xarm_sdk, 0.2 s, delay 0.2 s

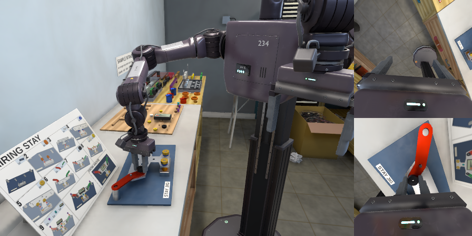R 501 -201 941, 0 0 -100, 40 -92 0, 28. L 460 304 1247, 0 0 -100, 0 -100 0, 110. Base. Camera 880 429 1441, -62 -69 -39, -74 67 -2
right.set_servo_cartesian([500.9, -200.9, 941.1, 179.8, -0.2, 23.3])
right.set_gripper_position(219)
left.set_servo_cartesian([460.3, 303.7, 1247.2, 179.9, 0.1, 0.0])
left.set_gripper_position(850)
base.move(0.0, 0.0, 0.0)

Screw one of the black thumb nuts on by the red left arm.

right.set_servo_cartesian([500.0, -200.5, 939.4, 180.0, 0.4, -24.9])
right.set_gripper_position(296)
left.set_servo_cartesian([460.2, 304.1, 1247.5, 179.9, 0.1, 0.0])
base.move(0.1, 0.1, 0.0)
